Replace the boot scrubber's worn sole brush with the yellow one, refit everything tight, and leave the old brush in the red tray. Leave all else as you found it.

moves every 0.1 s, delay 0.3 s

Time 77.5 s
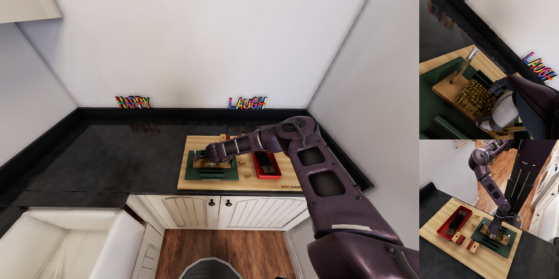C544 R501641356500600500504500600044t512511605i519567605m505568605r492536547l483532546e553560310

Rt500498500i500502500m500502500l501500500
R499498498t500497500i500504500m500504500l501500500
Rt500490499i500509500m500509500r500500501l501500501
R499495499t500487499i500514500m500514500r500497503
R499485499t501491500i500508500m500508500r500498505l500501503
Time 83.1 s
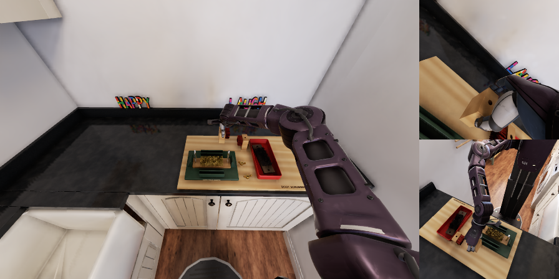C544 R515618386500600501504499600049t513510605i520571605m505571605r492535549l482533544e552551310

R462480465
R461486464
R461493464
R462498465
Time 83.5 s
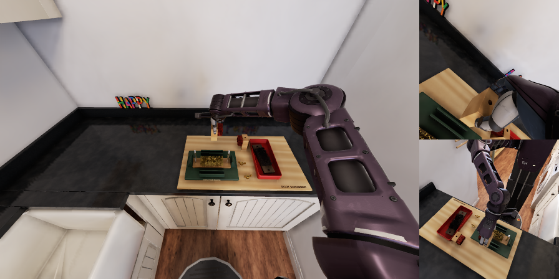C544 R503604375500600501504499600049t513510605i520571605m505571605r492535547l482534543e552539309

R469505472
R477509479
R488510488
R496507495
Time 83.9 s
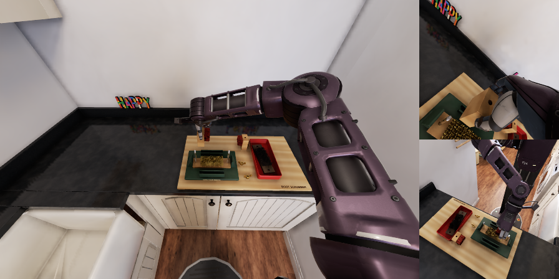C544 R488601361501600500504500600049t513510605i520571605m505571605r492535547l482534543e545534309

R500504499
R500502499
R499500499
hold
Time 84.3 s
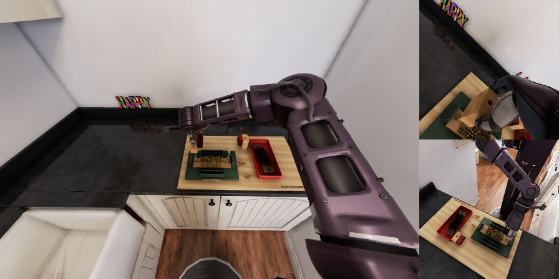C544 R482604356501600500504500600049t513510605i520571605m505571605r492535547l482534543e541535310

hold
R499500499500500499500
R498502498500500498500
R497503498
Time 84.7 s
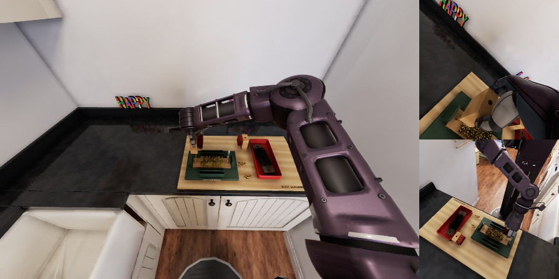C544 R482605356500600500504500600049t513510605i520571605m505571605r492535547l482534543e540536310

R498504498500500499500
R499504498
R500504498
R499504499
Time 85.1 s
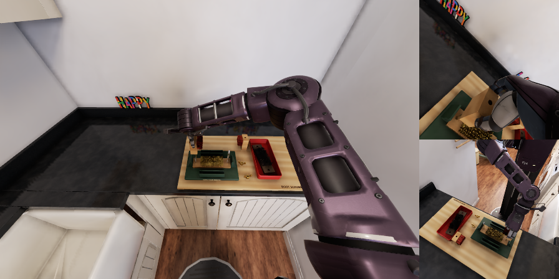C544 R481606356502600500504500600049t513510605i520571605m505571605r492535547l482534543e539536310

R499504499
R499503499
hold
hold
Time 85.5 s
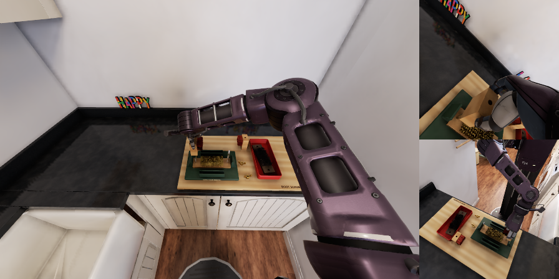C544 R481608356502600500504500600049t513510605i520571605m505571605r492535547l482534543e539537310

hold
R499512499
R499526499e499524504
R499537498e499530504
R500538499e497529503
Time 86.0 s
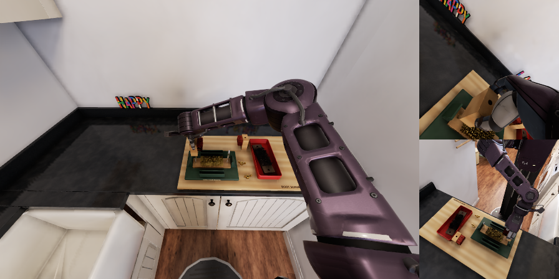C544 R481609356502600500504500600049t513510605i520571605m505571605r492535547l482534543e539538311

R499533498e494524502
R499525498e498522501
R499514498
R499507499
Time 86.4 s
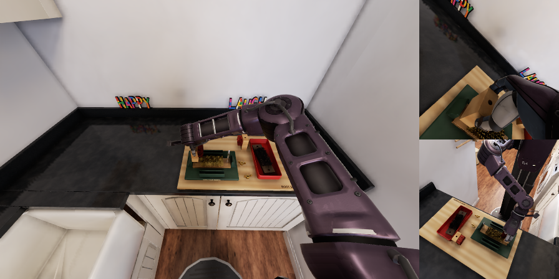C544 R482622356502600500504500600049t513510605i520571605m505571605r492535547l482534543e538548312

Re501508500
hold
hold
hold
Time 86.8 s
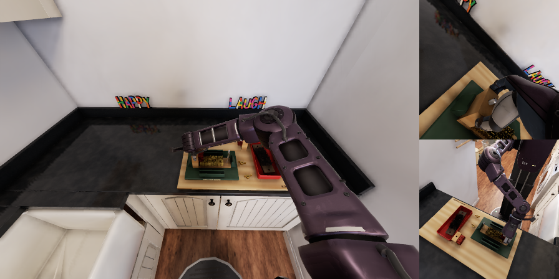C544 R482629356502600500504500600049t512510605i520571605m505571605r492535547l482534543e537554312

R499500499t501520497i499490499m500489498
Rt501500500i500499500m500499500
Rt500498500i500502500m500502500
R499499498t500497500i500504500m500504500
R499498498t500489499i500511500m500510500r500500501l500500501
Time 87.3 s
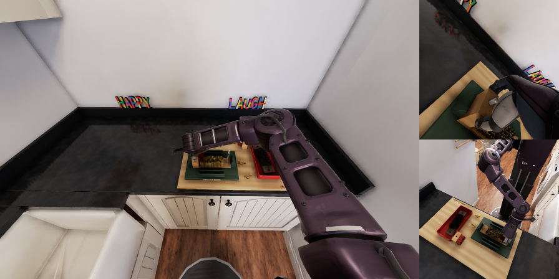C544 R481629356502600500504500600049t512509605i520571605m505571605r492535547l482534543e538556312

R499495499t500489499i500511500m500511500r500498503l500500503
R499483499t500493500i500505500m500505500r500499505l500499502
R502472500t500499501i500498500m500499500r500499503l501499505
R513470505t500502501r500500502
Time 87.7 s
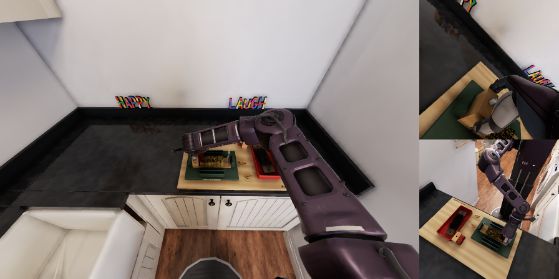C544 R481629356502600500504500600065t512501604i520579606m505579606r492535548l482534544e538556312

R526477512r500500502
R540484520
R549490524r500500502l500500501
R553493526500500501500
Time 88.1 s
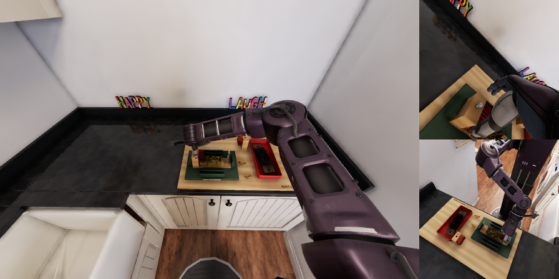C544 R485619358502600500504500600069t512498605i520580606m505580606r492534552l482533549e541550312

R553496525r500500502
R553498525
R553500526
R552502526
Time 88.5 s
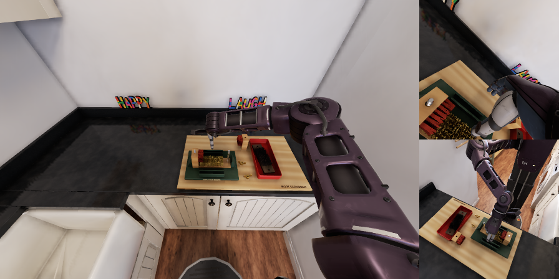C544 R504616367501600500504500600069t512498605i520580606m505580606r492534554l482533550e555547310

R552504526500501500500
R553506525
R550509524501500501500
R539513519
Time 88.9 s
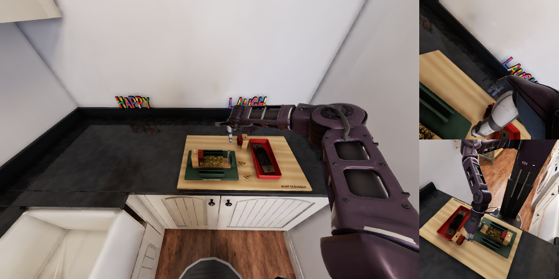C544 R526616378501600499504501600069t512498605i520580606m505580606r492534555l482533550e566548306

R528515513
R514512506
R504507502
R499504499
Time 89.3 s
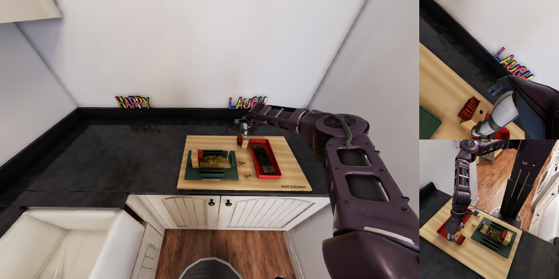C544 R545621387500600500504500600069t512498605i520580606m505580606r492534555l482533550e569554304

hold
hold
R499499499
hold
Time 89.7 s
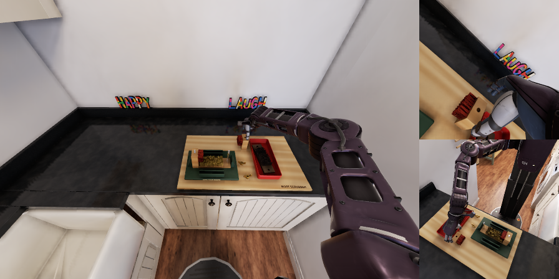C544 R547624388500600500504500600069t512498605i520580606m505580606r492534555l482533550e569557305

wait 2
R499512499500501500500
R499523500
R499528500
R499523501500501500500
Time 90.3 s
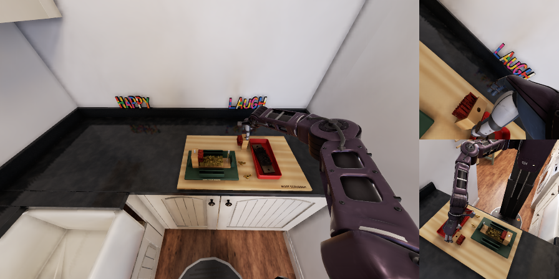C544 R547624388500600500504500600069t512498605i520580606m505580606r492534555l482533550e569557305

R500516500
R499508499
R499502498
hold
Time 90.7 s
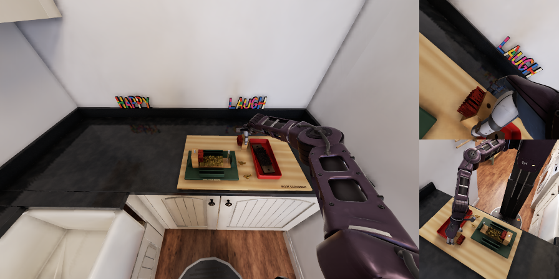C544 R548635388500600500506500600069t512498605i520580606m505580606r492534555l482533550e565564305

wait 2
Rt500503500i500496500m500496500
R499499499
Ri500496500m500496500
Rt500503500i500496500m500495500
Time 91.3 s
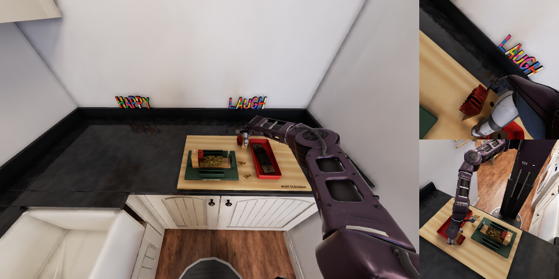C544 R548636388500600500506500600069t512498605i520580606m505580606r492534555l482533550e564565306

Ri500496500m500495500
Rt500503500i500496500m500495500
Ri500496500m500495500
Rt500502500i500496500m500495500
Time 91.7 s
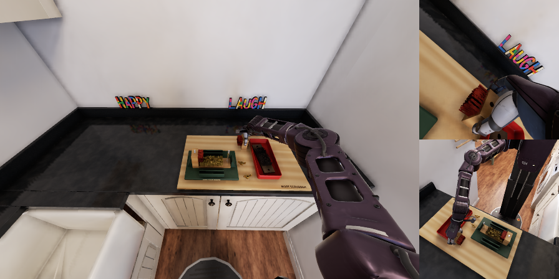C544 R548636388500600500506500600060t512502605i520575606m505575606r492534555l482533550e564565306

Rt500503500i500496500m500498500
Rt500498500i500496500m500500499
Rt500506500i500498500m500496499
Rt501521498i499491499m500489497r500500498l500500498
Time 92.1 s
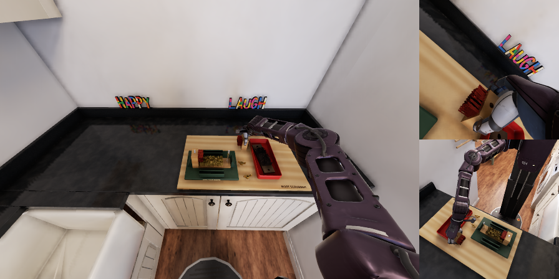C544 R548636388500600500506500600053t512504605i520570606m505569606r492534555l482533550e564565306

Rt503536493i499485497m499483495
Rt503538492i499482497m499482495r500500497
R499497499t503538491i499480496m499479494l501500498
R499493499m500479494r500500498
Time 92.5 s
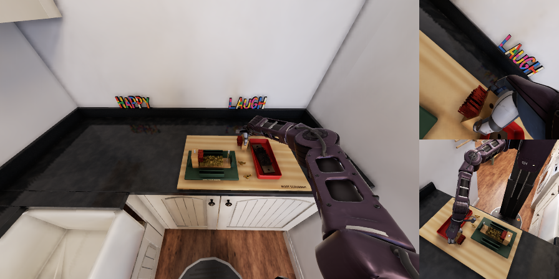C544 R548636388500600500506500600051t512505605i520568606m505568605r492534555l482533550e564565306

R498481498r500500498l501500498
R497464495r500500498l500500498
R493451490500499500500e517463496
R488447484r500500498l500500498e517461494
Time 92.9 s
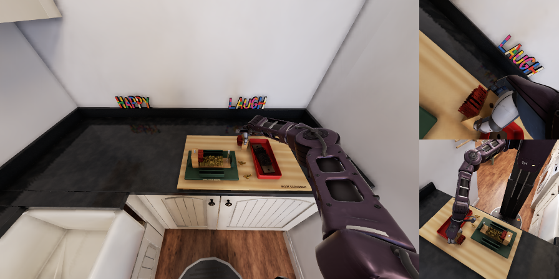C544 R547635388500600500506500600049t513506605i520567605m505567605r492534552l483533547e565565306

R482450477
R476455470
R471462463r499501498l500501499
R468471458
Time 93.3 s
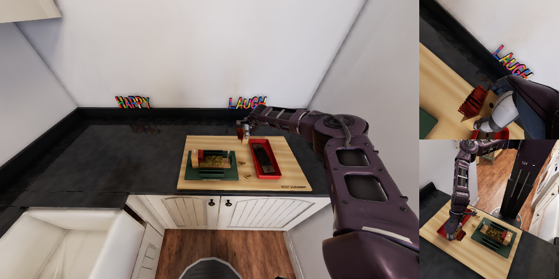C544 R545619385500600500505500600049t513506605i520567605m506567605r492534550l482533545e571552304

R466481456
R464489455
R467497459
R474505468
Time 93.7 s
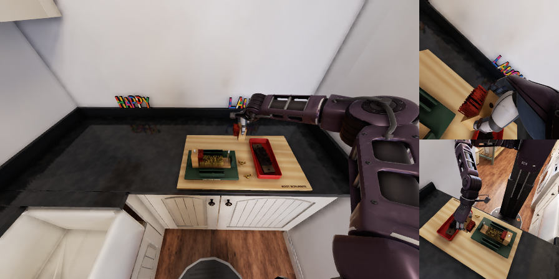C544 R535603372500600500505500600049t513506605i520567605m506567605r491534548l482534543e577540299

R482510479
R491509489499499500500
R497505496
R500503499
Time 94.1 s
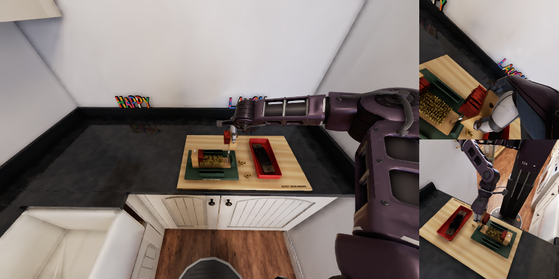C544 R522601357500600500505500600049t513506605i520567605m506567605r491535548l482534543e577537299

hold
hold
R498499499
hold
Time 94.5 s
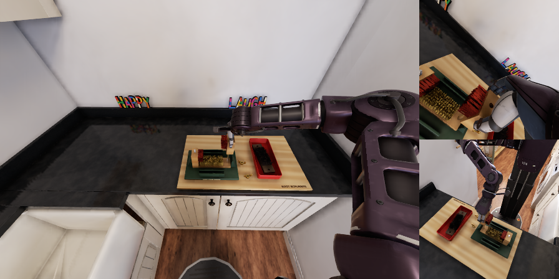C544 R520604354500600499504501600049t513506605i520567605m506567605r491535548l482534543e576538299

hold
hold
R499500499
R499501501501500500500
